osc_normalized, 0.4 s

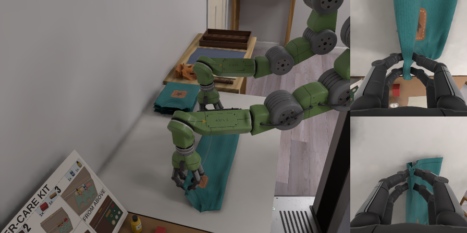R 484 -131 80, -13 4 -99, -96 25 13, 2, tips 18 -1 146, 18 17 146, -18 13 146, -18 -5 147. L 578 266 83, -5 1 -100, -97 26 5, 3, tips 19 10 144, 18 -10 144, -18 -11 144, -18 8 144. Base. Camera 538 1052 916, 8 -82 -57, -100 -6 -5

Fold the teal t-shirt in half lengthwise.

[0.085, -0.020, -0.119, 0.018, 0.069, 0.002, 1.00, 0.000, 0.000, 0.000, 0.000, 0.000, 0.000, 0.000, 0.000, 0.000, 0.000, 0.000, 0.000, 0.084, -0.022, -0.109, -0.001, 0.003, 0.000, 1.00, 0.000, 0.000, 0.000, 0.000, 0.000, 0.000, 0.000, 0.000, 0.000, 0.000, 0.000, 0.000, 0.000, 0.000, 0.000]
